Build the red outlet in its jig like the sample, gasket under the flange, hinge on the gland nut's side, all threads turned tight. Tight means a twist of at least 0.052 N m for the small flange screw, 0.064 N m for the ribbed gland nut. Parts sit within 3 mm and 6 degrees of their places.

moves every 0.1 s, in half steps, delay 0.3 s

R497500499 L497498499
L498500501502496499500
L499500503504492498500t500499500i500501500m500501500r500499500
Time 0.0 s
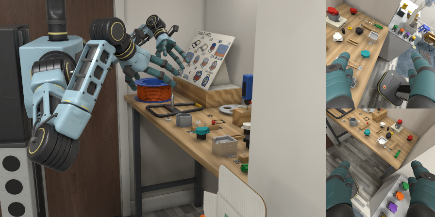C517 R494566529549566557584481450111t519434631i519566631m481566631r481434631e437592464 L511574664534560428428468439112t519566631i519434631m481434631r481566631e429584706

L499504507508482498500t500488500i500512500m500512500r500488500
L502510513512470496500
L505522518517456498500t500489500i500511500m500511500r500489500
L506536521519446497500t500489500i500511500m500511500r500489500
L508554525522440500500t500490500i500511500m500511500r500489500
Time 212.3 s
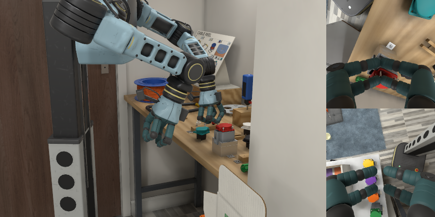C517 R492601492457590492482500598008t519487609i519512609m481513609r481487609e457518460 L546626605516597484560503580000t519506609i519493608m481493609r481507609e517550684

hold
L499500503
L499500503
L497500504m500503498
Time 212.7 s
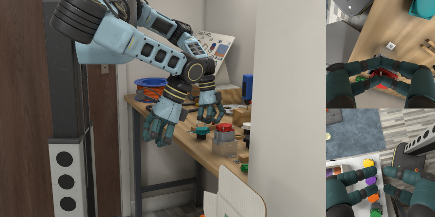C517 R492601492457590492482500598008t519487609i519512609m481513609r481487609e457518460 L546626605516597484560503580000t519506609i519493608m481493609r481507609e517550684

L496500502
hold
hold
L498502501
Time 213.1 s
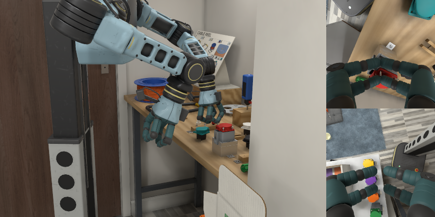C517 R492601492457590492482500598008t519487609i519512609m481513609r481487609e457518460 L546625605516597484560503580000t519506609i519493608m481493609r481506609e517550684

hold
hold
hold
hold
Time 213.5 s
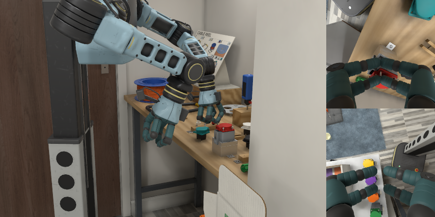C517 R492601492457590492482500598008t519487609i519512609m481513609r481487609e457518460 L546625605516597484560503580000t519506609i519493608m481493609r481506609e517550684

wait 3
L499500503
L499498503501500502500
L499498503504500504500
L500498500505500506500
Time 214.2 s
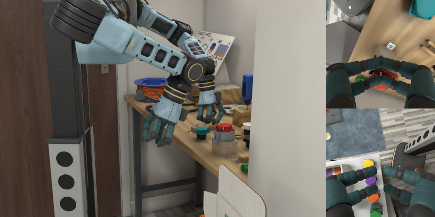C517 R492601492457590492482500598008t519487609i519512609m481513609r481487609e457518460 L546626605516597484560503580000t519506609i519493608m481493609r481506609e517550684

L500496500509500509500
L500496500509500509500
L500496500509500509500
L498496501509500509500
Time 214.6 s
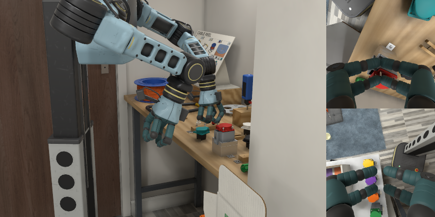C517 R492601492457590492482500598008t519487609i519512609m481513609r481487609e457518460 L546625605514598486560503580000t519506609i519493608m481493609r481506609e517550683

L499498503509500509500
L499498503507500510500
L499498503505500506500
hold
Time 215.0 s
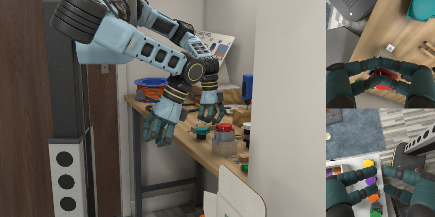C517 R492601492457590492482500598008t519487609i519512609m481513609r481487609e457518460 L546625605509599490560502580000t519506609i519493608m481493609r481506609e519549681

hold
hold
L498500501
hold
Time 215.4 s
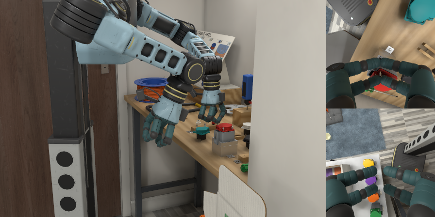C517 R492601492457590492482500598008t519487609i519512609m481513609r481487609e457518460 L546625605505600494559502580000t519506609i519493608m481493609r481506609e520549679

L498502501
hold
hold
L499502503
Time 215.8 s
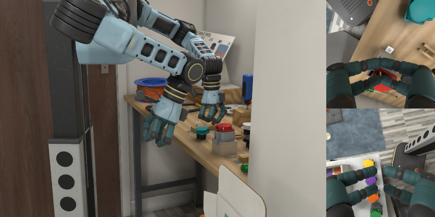C517 R492601492457590492482500598008t519487609i519512609m481513609r481487609e457518460 L546625605505600494559502580000t519506609i519493608m481493609r481506609e521549679

hold
hold
hold
hold
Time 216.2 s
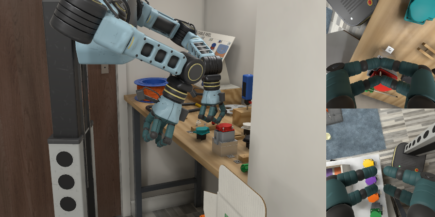C517 R492601492457590492482500598008t519487609i519512609m481513609r481487609e457518460 L546625605505600494559502580000t519506609i519493608m481493609r481506609e521549679

hold
L499500503
L499498503
Le505492497
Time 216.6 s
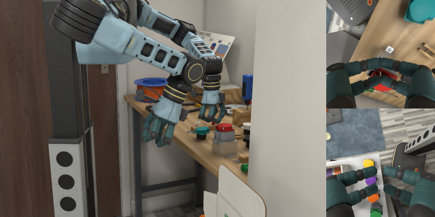C517 R492601492457590492482500598008t519487609i519512609m481513609r481487609e457518460 L546625605506600494560502580000t519506609i519493608m481493609r481506609e521549679

hold
L500498500
hold
hold
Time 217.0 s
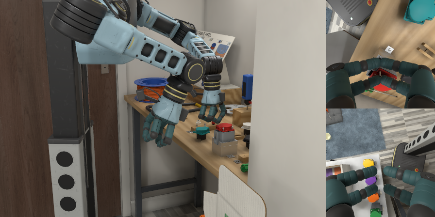C517 R492601492457590492482500598008t519487609i519512609m481513609r481487609e457518460 L546625605505600494559502580000t519506609i519493608m481493609r481507609e521549679

L498500501
hold
L498502501
hold
L498502501
L497502504
